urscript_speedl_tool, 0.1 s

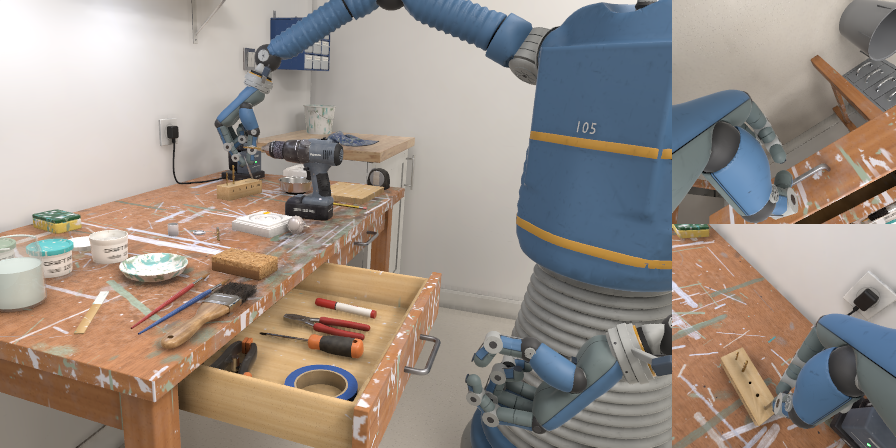R -273 259 1650, 26 96 -9, -96 27 1, 0, tips 27 62 197, 30 88 199, 11 72 102, -18 69 90. L 236 452 777, -92 -14 37, 13 -99 -5, 4, tips 30 -54 176, 32 -97 179, 11 -70 119, -18 -64 106. Camera 480, 1 27 96, 100 -3 0

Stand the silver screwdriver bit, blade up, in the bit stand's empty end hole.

speedl(in_tool([0.007, 0.003, 0.009, 0.00, 0.00, 0.00]), a=5) # right
rq_move(255) # right
set_thumb([0.000, 0.000, 0.000]) # right
set_index([0.000, 0.000, 0.000]) # right
set_middle([0.000, 0.000, 0.000]) # right
set_ring([0.000, 0.000, 0.000]) # right
speedl(in_tool([0.000, 0.000, 0.000, 0.00, 0.00, 0.00]), a=5) # left
rq_move(248) # left
set_thumb([0.000, 0.000, 0.000]) # left
set_index([0.000, 0.000, 0.000]) # left
set_middle([0.000, 0.000, 0.000]) # left
set_ring([0.000, 0.000, 0.000]) # left
